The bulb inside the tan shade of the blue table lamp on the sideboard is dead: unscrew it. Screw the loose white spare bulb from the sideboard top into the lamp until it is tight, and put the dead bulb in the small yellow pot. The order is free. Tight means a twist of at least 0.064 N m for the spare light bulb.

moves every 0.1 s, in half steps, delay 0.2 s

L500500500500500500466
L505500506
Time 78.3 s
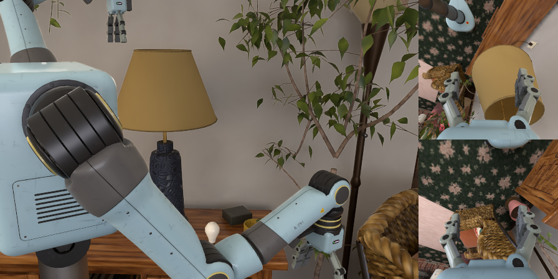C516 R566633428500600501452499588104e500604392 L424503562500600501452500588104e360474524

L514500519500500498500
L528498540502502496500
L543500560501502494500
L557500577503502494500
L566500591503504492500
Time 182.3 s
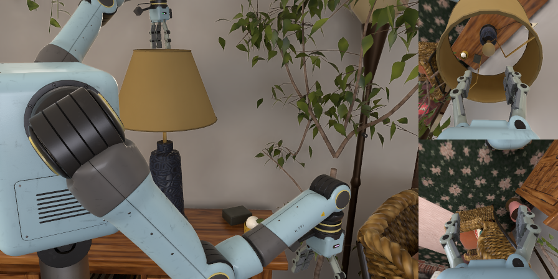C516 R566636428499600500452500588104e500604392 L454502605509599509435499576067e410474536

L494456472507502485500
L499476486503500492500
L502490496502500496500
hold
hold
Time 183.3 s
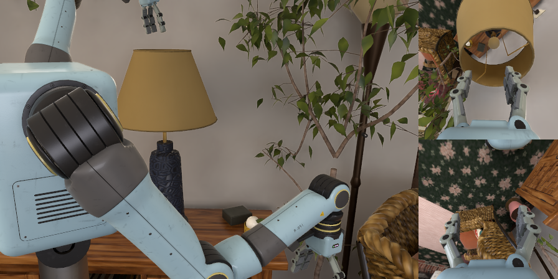C516 R566636428499600500452500588104e500604392 L452492599521596515435502576067e397467530

hold
hold
hold
hold
hold
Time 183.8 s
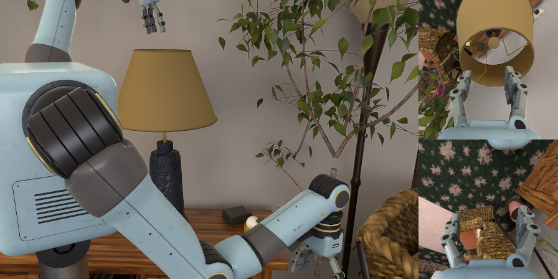C516 R566636428499600500452500588104e500604392 L452492599521596515435502576067e397467530

hold
hold
hold
hold
hold
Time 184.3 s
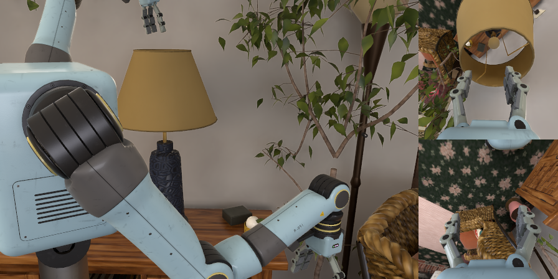C516 R566636428499600500452500588104e500604392 L452492599521596515435502576067e397467530

done
